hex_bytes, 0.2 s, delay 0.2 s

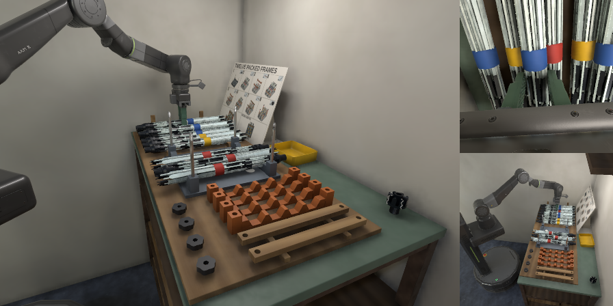R -196 280 1059, 0 100 0, 41 0 -91, 31. Base. Camera 343, 0 37 93, 100 -1 0

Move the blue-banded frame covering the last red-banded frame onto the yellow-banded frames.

7FD8346D2800800800FFF800800800
